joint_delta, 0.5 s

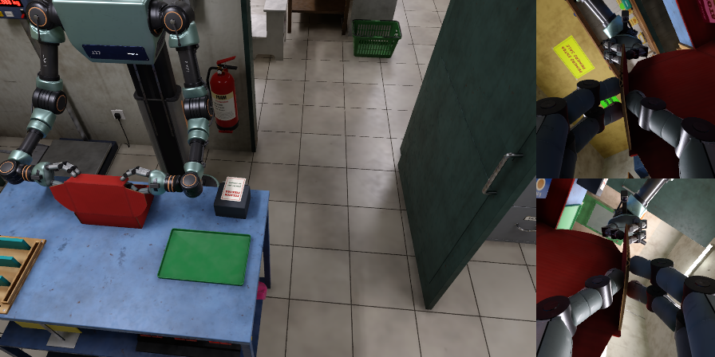R joints 17 12 62 100 -96 -133, 496 -105 204, 0 100 0, -55 0 84, 0, tips 0 -9 146, 12 10 147, -12 7 146. L joints 17 10 63 98 -95 -133, 498 85 203, 0 -100 0, 55 0 -84, 1, tips 0 8 145, 12 -11 147, -12 -7 146. Torso joints 881. Base. Camera 1318 689 1248, -64 -8 -77, -10 99 -2

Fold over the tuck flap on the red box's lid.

R503503524505503742524t500488500i500512500m500512501 L499503529505506749526t500512500i500487499m500485500 B500500500
